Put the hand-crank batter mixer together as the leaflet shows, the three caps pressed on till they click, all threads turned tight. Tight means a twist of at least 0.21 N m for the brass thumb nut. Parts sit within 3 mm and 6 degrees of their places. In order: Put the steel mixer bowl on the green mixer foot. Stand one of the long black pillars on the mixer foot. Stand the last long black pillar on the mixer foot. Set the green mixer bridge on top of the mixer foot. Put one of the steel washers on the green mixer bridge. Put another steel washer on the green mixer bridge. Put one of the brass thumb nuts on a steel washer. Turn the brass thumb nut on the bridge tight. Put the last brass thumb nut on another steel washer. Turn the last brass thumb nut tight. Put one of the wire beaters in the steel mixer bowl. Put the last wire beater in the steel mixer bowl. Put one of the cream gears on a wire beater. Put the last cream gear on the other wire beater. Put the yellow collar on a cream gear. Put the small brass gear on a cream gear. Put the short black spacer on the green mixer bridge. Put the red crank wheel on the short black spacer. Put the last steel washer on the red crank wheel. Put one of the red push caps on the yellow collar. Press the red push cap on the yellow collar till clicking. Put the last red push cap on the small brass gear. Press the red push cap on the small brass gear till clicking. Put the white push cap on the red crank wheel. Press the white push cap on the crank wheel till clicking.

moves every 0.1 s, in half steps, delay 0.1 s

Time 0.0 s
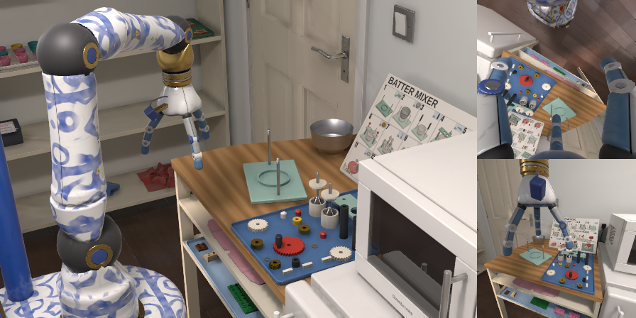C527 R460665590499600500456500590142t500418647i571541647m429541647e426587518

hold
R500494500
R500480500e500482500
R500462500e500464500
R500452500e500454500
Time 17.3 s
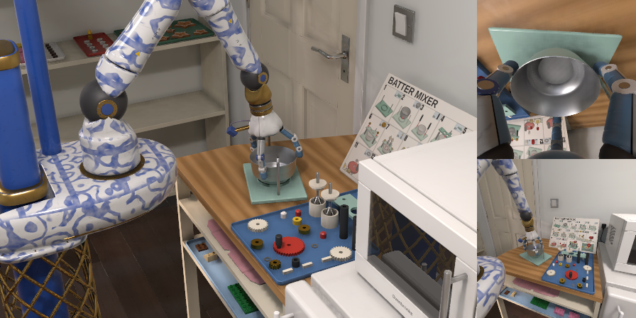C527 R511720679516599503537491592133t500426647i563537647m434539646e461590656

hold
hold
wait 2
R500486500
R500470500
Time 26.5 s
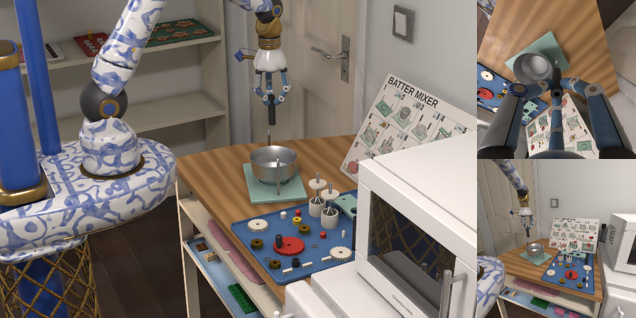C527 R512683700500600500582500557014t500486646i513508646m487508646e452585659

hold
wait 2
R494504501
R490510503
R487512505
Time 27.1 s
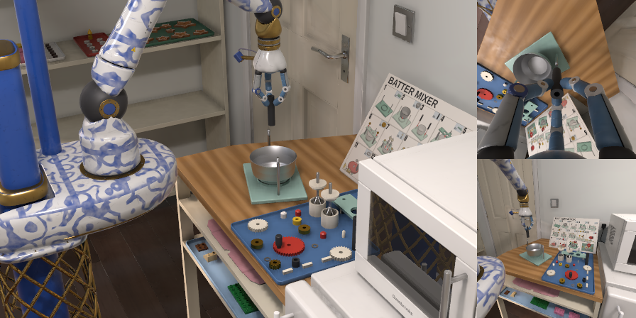C527 R511684700500600500582500557014t500486646i513508646m487508646e452585659

R489510505502500502500
R494508503
R498506500
R500506500
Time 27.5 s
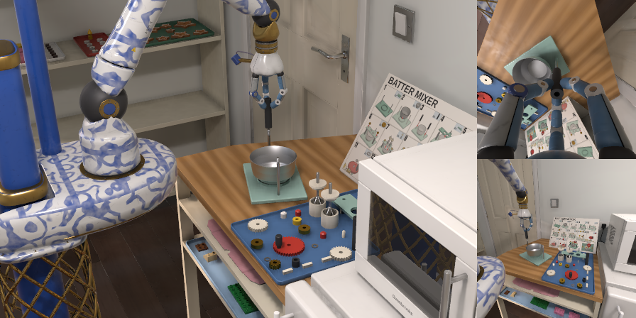C527 R509686701499600501582500557014t500486646i513508646m487508646e452585659

R500504500
R500504500
R500506500
R500508500
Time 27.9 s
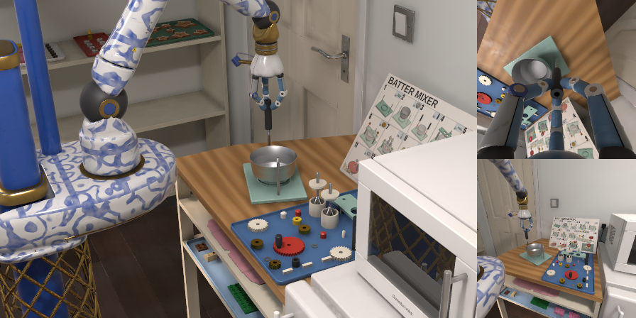C527 R509687701499600501582500557014t500486646i513508646m487508646e452585659

R500506500
hold
hold
R498508500
R500516500
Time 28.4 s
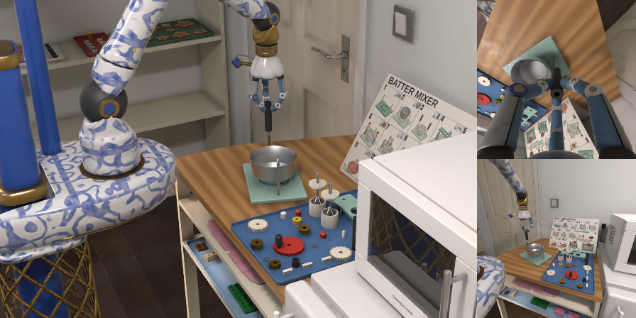C527 R510689701499600501582500557014t500486646i513508646m487508646e453585659

R500524500i485490490m514490491
R500532500e516510500
R498542500
R500550498
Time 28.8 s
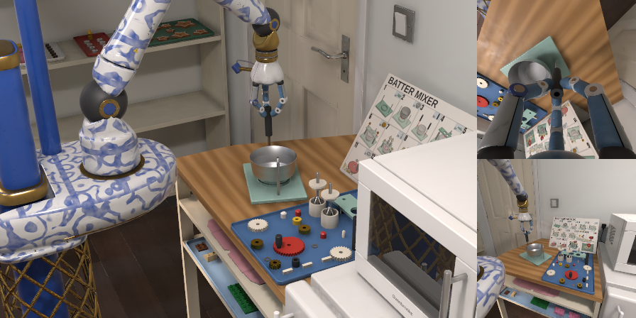C527 R509693701499600501582500557013t500486646i513507646m487508646e455587660

R500556500
R500560500
R498556500
R498548500
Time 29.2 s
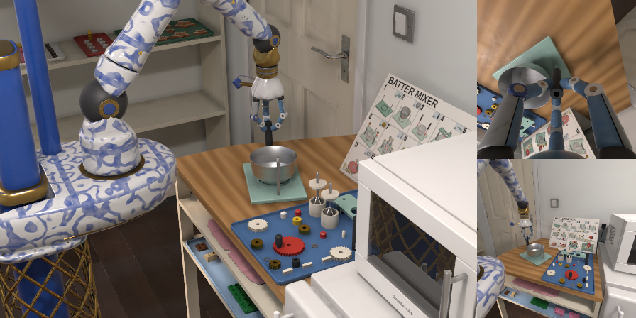C527 R510705701499600501582500557013t500486646i513507646m487507646e460591662

R498538500
R498530500
R498522500
R498514500
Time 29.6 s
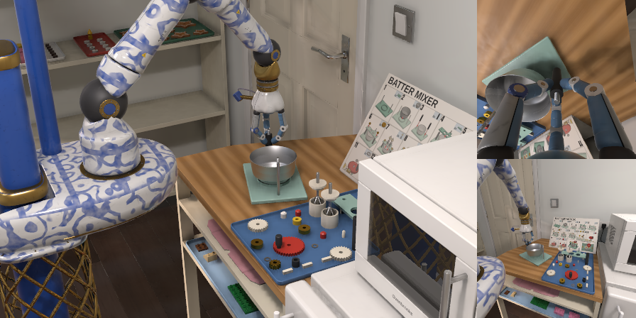C527 R510714700499600501582500557013t500486646i513507646m487508646e464595664

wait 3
Rt500509496i489492494m511493494
Rt500503498i496497498m504497498
Rt500499500i501500500m499500500
Rt500499500i501501500m499500500
Rt500498500i501501500m499501500
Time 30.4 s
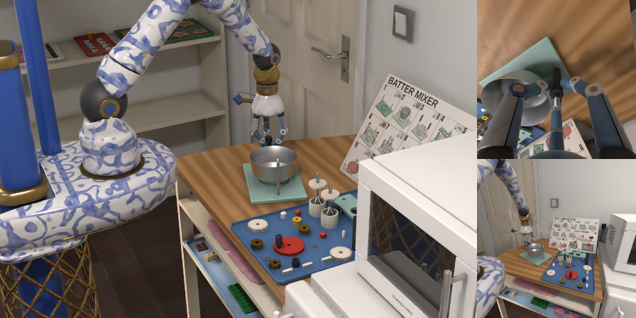C527 R510715700499600501582500557017t500485646i514508646m485509646e464595665

Rt500498500i502501500m499501500
Rt500496500i503501500m498501500
R500500500t500497500m497501499
Ri501500500m498501500
Rt500498500i501500500m499500500
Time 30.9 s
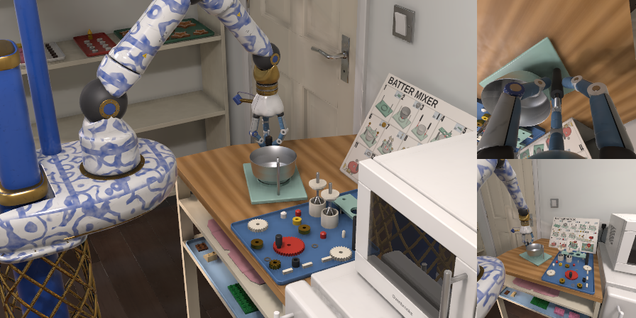C527 R509716700499600501582500557023t500481646i517510646m482510646e464595665

Ri501501500m500500501
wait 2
R500484500
R500466500
R500446500
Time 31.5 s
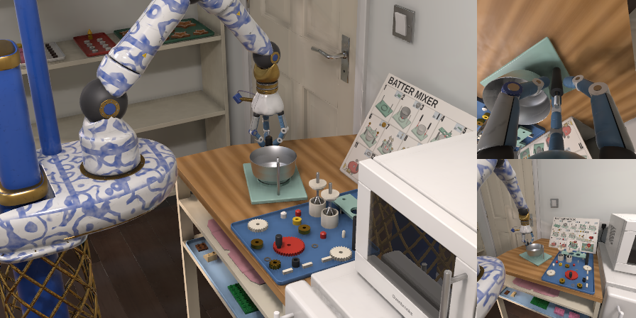C527 R510713701499600501582500557026t500479646i518511646m482510647e464595664

R502432496t500498500i502501500m498501500
R510420479
R518418456
R531436427
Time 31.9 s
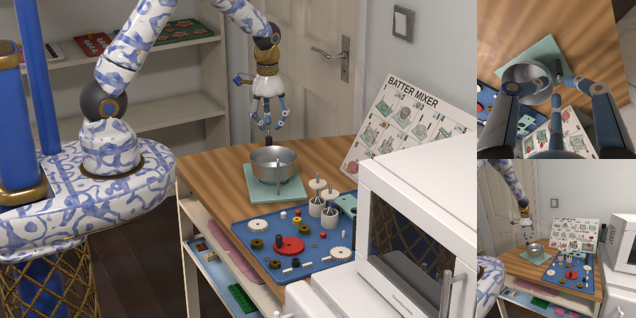C527 R511699698500600501582500557029t500477646i520511646m481511647e458589660

R541462407498500500500
R546484396
R546496394
R546504394
